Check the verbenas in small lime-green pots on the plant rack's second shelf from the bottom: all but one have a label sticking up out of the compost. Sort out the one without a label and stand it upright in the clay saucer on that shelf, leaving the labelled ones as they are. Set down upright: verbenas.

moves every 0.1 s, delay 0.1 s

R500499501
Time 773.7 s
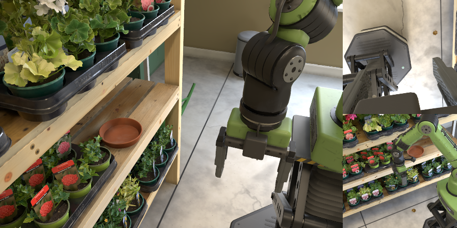C534 R534602352500600500406500535094e572494373

R497501504499501501500
R490504510497504503500
R481509519494507506500
R473513526492509509500
R468516530490511511500
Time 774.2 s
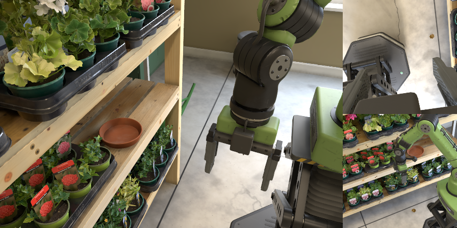C534 R528605357493600494409496541094e570495376

R466517532489512512500
R465516533489512512500
R465516533490512511500
R465516532490512511500
R464516533490512512500
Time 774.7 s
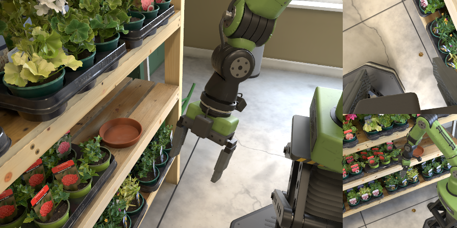C534 R510614374471594480422489562094e558501386

R465515533489512512500
R465515533489512512500
R465515534489512512500
R465515534490512512500
R465515534490512512500
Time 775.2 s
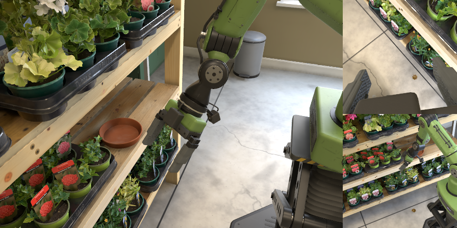C534 R490623392447580473441488580094e545515403

R465515533489512512500
R465515533489512512500
R465515533490512512500
R467514532490511512500
R468513531490511512500
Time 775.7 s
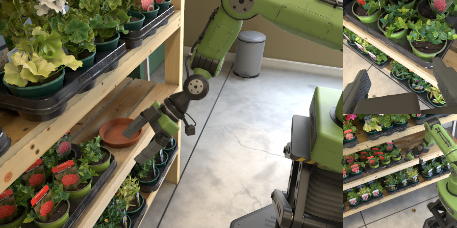C534 R471632410426561474462494592094e538536421

R474510526492509510500
R482506518494506507500
R490502509497504504500
R496500503
hold
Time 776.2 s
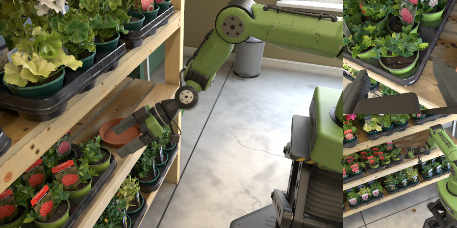C534 R461637421415549478475500597094e538553431

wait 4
R501498499
hold
R501498499
hold
hold
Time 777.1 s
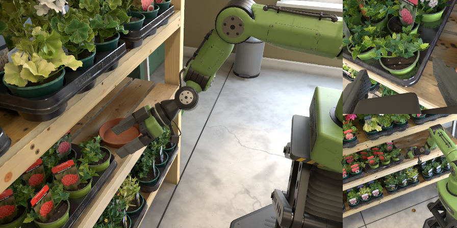C534 R461637421415549478475500597094e538553431

R493502497499500502500
R485507495498500504500
R478510492498500505500
R475511492499500506500
R476511493499500506500
R479510494499500505500
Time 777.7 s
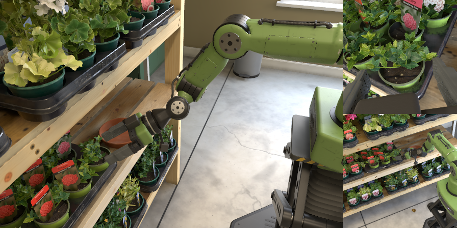C534 R452641418412542477474500597094e537564429

R484508496
R489505496500501502500
R495502498
hold
hold
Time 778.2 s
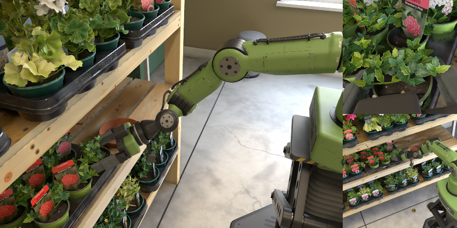C534 R444645415410537477475500597094e538576426

R500498500500500500497
R500498500
hold
hold
R501498500500500500497
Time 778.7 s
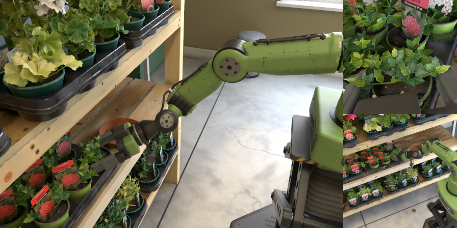C534 R444645416410537477475500597091e538576426

hold
R501499500500500500497
hold
R501499500500500500497
hold
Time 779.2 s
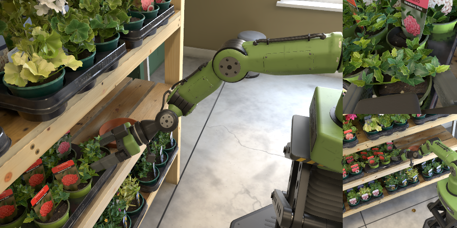C534 R444645416410538477475500597085e538576426

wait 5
R501498501
hold
hold
hold
R501490500
R501481500
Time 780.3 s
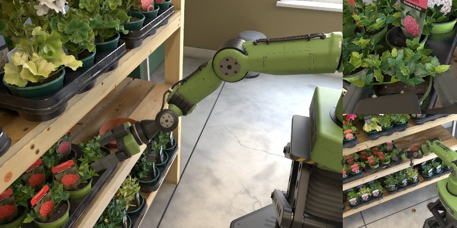C534 R444644416410538477475500597085e537574426

R501474500
R501472500
R501470502
R502471507500501500500
R505478523500506501500e506480514
